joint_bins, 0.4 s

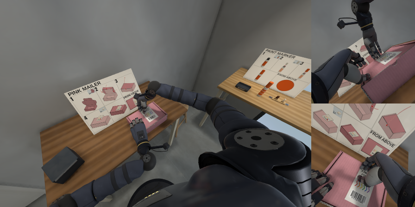R joints 47 43 -55 97 57 -69 35, 549 -171 93, -25 15 -96, 95 23 -21, 22, tips 15 30 124, 21 64 125, 4 69 127, -13 69 123, -28 66 110. L joints 30 7 -89 99 -54 -82 87, 452 -114 98, 74 -11 -66, -66 10 -75, 30, tips 17 -23 125, 21 -68 125, 4 -69 125, -13 -69 122, -28 -71 110. Torso joints 718. Base. Camera 118 -37 648, 59 -32 -74, -48 -88 0

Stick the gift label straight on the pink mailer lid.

133 159 140 145 155 121 116 153 128 120 128 128 136 128 128 130 127 128 131 126 128 138 128 135 162 135 191 141 114 101 166 127 125 128 128 124 128 128 124 128 128 124 128 128 123 128 128 128 128 128
